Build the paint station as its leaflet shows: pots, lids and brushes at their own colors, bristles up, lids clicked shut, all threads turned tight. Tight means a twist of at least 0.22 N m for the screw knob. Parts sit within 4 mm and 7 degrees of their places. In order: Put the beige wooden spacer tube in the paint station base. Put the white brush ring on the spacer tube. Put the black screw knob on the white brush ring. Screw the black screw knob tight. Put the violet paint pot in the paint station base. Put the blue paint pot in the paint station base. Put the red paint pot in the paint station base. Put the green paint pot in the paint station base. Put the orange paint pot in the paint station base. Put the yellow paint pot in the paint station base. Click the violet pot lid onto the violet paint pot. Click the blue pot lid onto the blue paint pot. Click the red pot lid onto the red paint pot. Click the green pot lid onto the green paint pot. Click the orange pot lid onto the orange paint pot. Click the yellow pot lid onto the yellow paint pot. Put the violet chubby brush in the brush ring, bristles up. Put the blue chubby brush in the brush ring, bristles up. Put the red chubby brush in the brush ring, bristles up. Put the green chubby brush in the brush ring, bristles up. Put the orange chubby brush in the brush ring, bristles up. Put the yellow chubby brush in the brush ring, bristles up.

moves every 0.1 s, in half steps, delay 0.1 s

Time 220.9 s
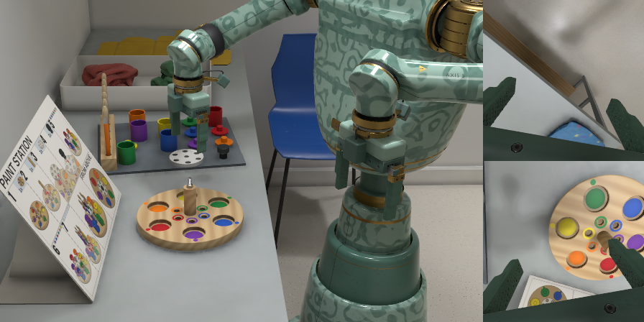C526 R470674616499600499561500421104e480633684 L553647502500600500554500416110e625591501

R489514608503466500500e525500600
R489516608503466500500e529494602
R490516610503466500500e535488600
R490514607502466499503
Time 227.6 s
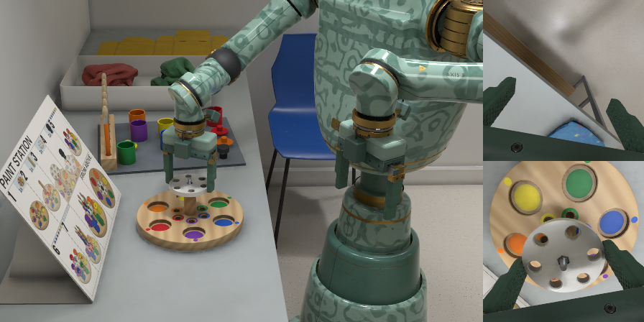C526 R473689590499600500593501463091e489642660 L553647502500600499554500416110e625591501

hold
R501502502500500500512
hold
hold
hold
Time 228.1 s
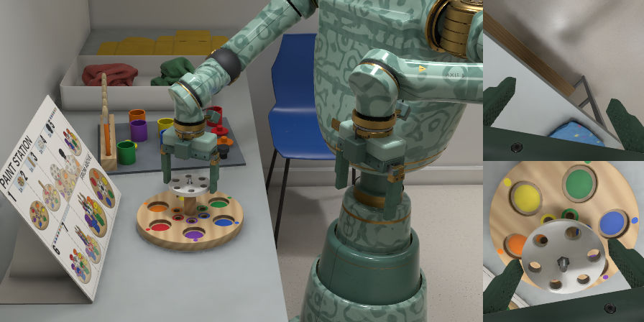C526 R473690590499600500593501463103e489642660 L553647502500600499554500416110e625591501

hold
R500500500
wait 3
R501472502
R502446506500500500495
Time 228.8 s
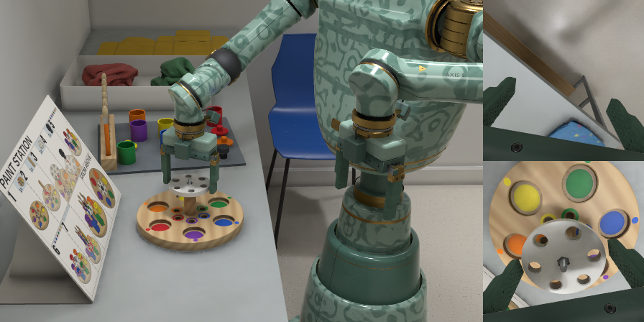C526 R473689590499600500593501463103e489642660 L553647502500600499554500416110e625591501

R506436531500496500500
R511444560500490500482
R516466584500480500500
R519488599502472499487e490504594
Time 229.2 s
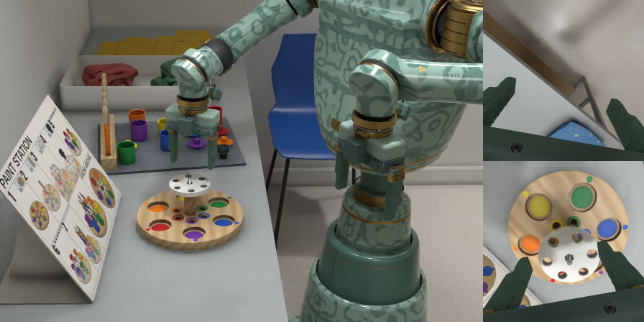C526 R474677598498600499595502468079e484638667 L553647502500600500554500416110e625591501

R523502607503470498500e504510602
R523508607502472499486
R523512607502472499500
R523514610502472499500
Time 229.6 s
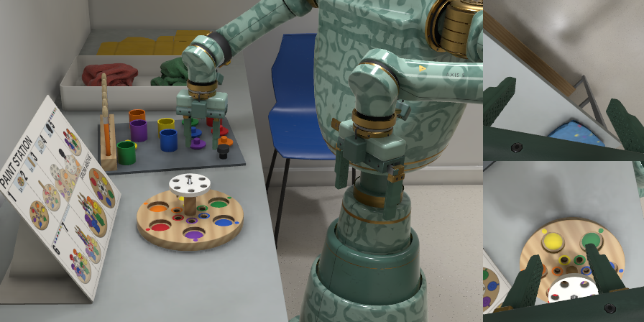C526 R479678620499600499599501488052e484639687 L553647502500600500554500416110e625591501

R521514608502474499500
R521514608502474499500e538490607
R524512608503474500500e543482606
R524514608503472500500e547468608
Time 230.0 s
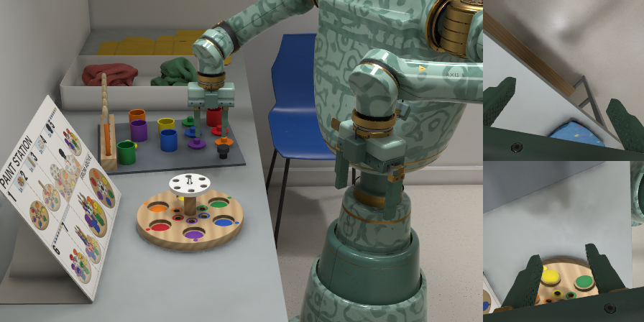C526 R484680642500600498600500507052e490638710 L553647502500600500554500416110e625591501

R523516607503470500500
R522522605502470499500
R519536592502476499500
R515550574502484499500
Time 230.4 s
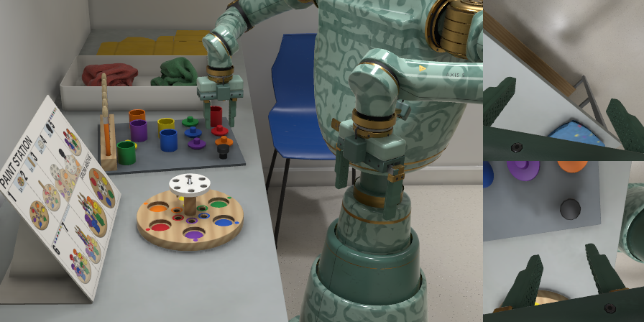C526 R488684663500600499596500528052e500628732 L553647502500600500554500416110e625591501

R509558544501492502500
R502558519
R501538504
R500514500
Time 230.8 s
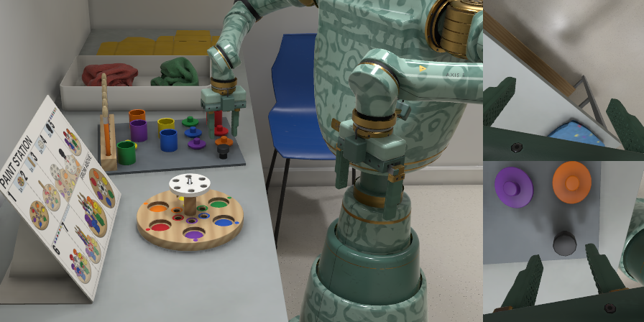C526 R490696671500600499594500533052e506623740 L553647502500600499554500416110e625591501

hold
hold
R503516500
R504536502e518530494
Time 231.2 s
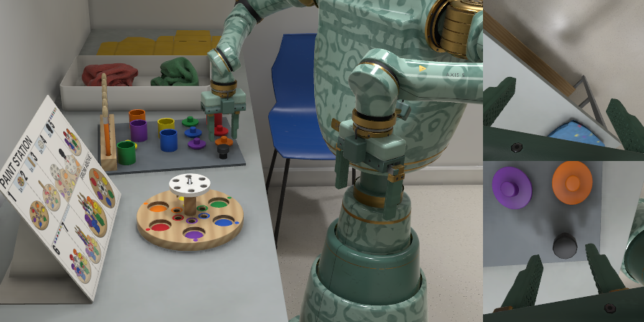C526 R490697671499600499594501533052e507625740 L553647502500600499554500416110e625591501

R504546502
R501542502
R500526500500500500500
hold
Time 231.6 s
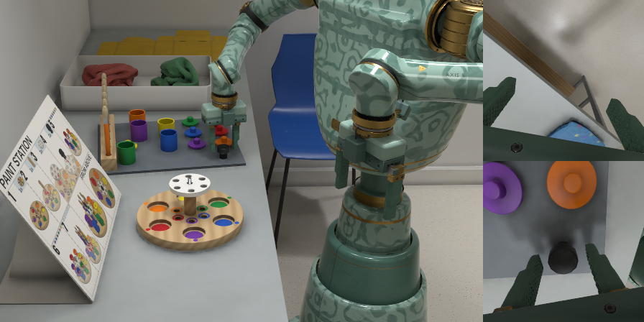C526 R491706671500600500594500533052e511631738 L553647502500600499554500416110e625591501

hold
R500498500500500500475
hold
hold
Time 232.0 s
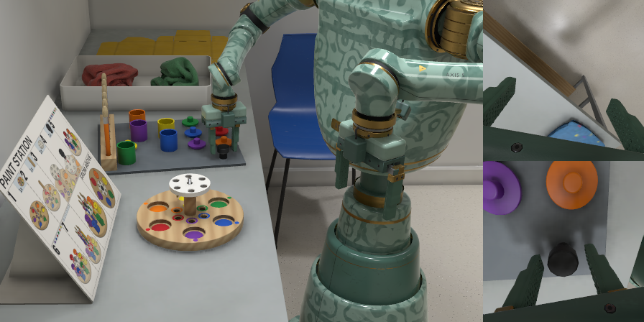C526 R491706671500600499594500533035e511632738 L553647502500600499554500416110e625591501

hold
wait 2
R500472500
R500442500
R500416497
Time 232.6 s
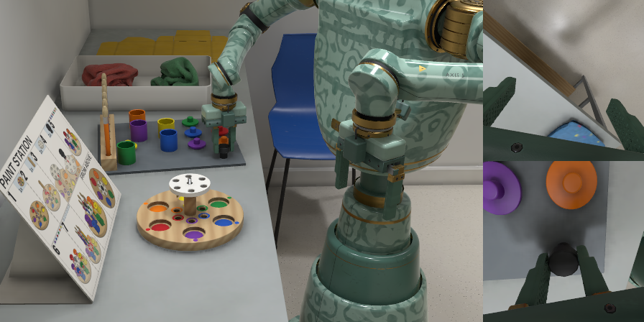C526 R490704671500600499594500533032e510630738 L553647502500600499554500416110e625591501

R499404488
R494410464500494500500
R487428439502486499500
R483446417502478499500
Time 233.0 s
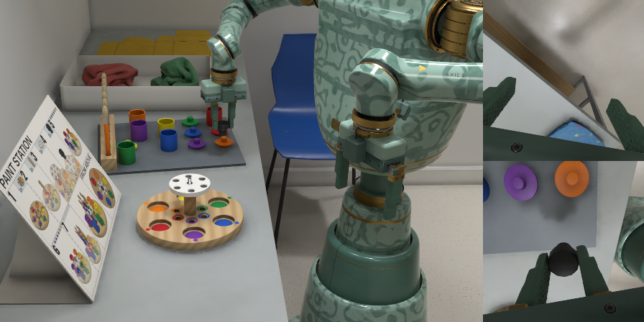C526 R490686668499600499594501534032e503622739 L553647502500600499554500416110e625591501

R480458404500472500500
R478466398500470500500
R480470396498472501500e452538390
R480472396498474501500
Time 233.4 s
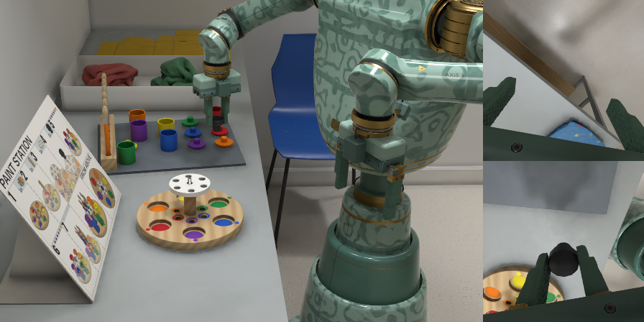C526 R486677649500600500586500551032e492633720 L553647502500600499554500416110e625591501

R481474398498474501500
R478474398500474500500
R480472396499474498500
R480472396497474500500e472482400
